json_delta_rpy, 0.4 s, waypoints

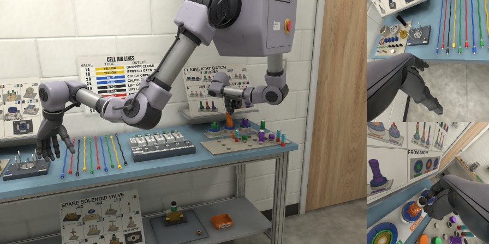R 341 -469 983, -1 0 -100, -22 -98 0, 0, tips 14 41 121, 21 55 123, 5 46 62, -12 43 55, -28 40 51. L 491 451 1021, -37 -5 -93, -93 -7 37, 96, tips 15 12 123, 26 -105 124, 5 -106 125, -16 -106 122, -40 -102 103. Base. Camera -441 945 1402, 60 -75 -28, -79 -62 -3

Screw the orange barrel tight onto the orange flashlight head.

{"right": {"position": {"x": 1.7, "y": 0.2, "z": -0.1}, "rotation": {"roll": 0.1, "pitch": -0.1, "yaw": 1.4}, "thumb": {"thumb_x": 4.4, "thumb_y": 24.5, "thumb_z": -11.7}, "index": {"index_x": -2.2, "index_y": -25.7, "index_z": -14.0}, "middle": {"middle_x": 0.0, "middle_y": 0.0, "middle_z": -0.1}, "ring": {"ring_x": 0.0, "ring_y": 0.0, "ring_z": -0.1}, "little": {"little_x": 0.0, "little_y": 0.0, "little_z": -0.1}}, "left": {"position": {"x": 0.1, "y": 0.3, "z": 0.1}}, "base": {"forward": 0.0, "left": 0.1, "turn_left": 0.0}}
